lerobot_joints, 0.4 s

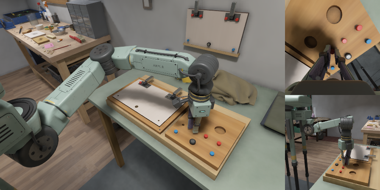R joints -2 104 86 97 -104 -93 -34, 577 -382 81, 0 1 -100, -87 -48 0, 11. Torso joints 617. Base. Camera 147 -447 571, 66 43 -62, 47 -87 -10
{"j1.pos": -2.2, "j2.pos": 103.8, "j3.pos": 85.9, "j4.pos": 96.8, "j5.pos": -104.1, "j6.pos": -92.6, "j7.pos": -34.3, "grip.pos": 9, "t1.pos": 617.3, "forward.pos": 0.0, "left.pos": 0.0, "turn_left.pos": 0.0}

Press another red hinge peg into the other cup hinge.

{"j1.pos": -2.9, "j2.pos": 106.5, "j3.pos": 83.9, "j4.pos": 94.9, "j5.pos": -107.0, "j6.pos": -94.7, "j7.pos": -32.6, "grip.pos": 5, "t1.pos": 617.0, "forward.pos": 0.0, "left.pos": 0.0, "turn_left.pos": 0.0}
